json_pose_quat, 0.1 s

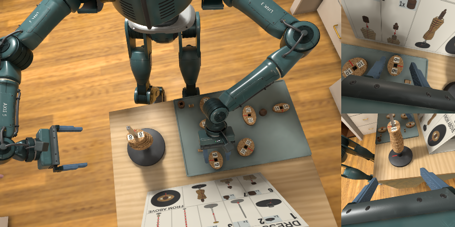R 564 -209 185, -21 67 -71, 96 30 0, 110. L 567 237 72, 53 10 -84, 17 -99 0, 63. Base. Camera 694 152 900, -33 -10 -94, -4 100 -9
{"right": {"position": [0.564, -0.209, 0.185], "rotation": [0.308, -0.550, -0.744, -0.224], "gripper": 0.110}, "left": {"position": [0.567, 0.237, 0.072], "rotation": [0.026, -0.956, -0.081, -0.282], "gripper": 0.063}, "base": [0.000, 0.000, 0.000]}

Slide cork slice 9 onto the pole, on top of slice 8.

{"right": {"position": [0.563, -0.209, 0.185]}, "left": {"position": [0.567, 0.239, 0.066], "rotation": [0.025, -0.955, -0.084, -0.282]}, "base": [0.000, 0.000, 0.001]}
